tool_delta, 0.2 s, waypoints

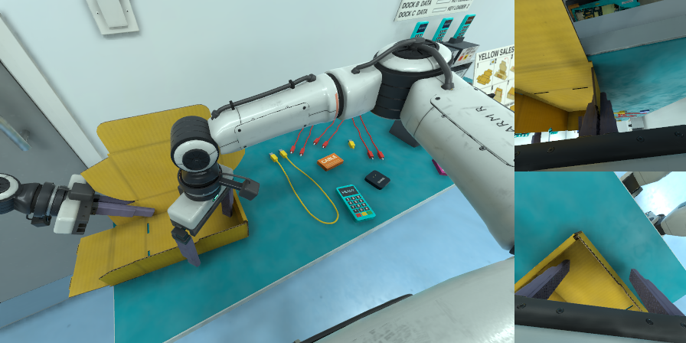R -103 443 231, -6 100 0, -43 -3 -90, 122. L -280 459 306, 75 60 27, -35 3 94, 2. Base. Head -20 46. Camera 488, 0 72 69, 100 0 0

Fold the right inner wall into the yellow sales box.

R509501501490489483460 L507500501500502500498 B500500500
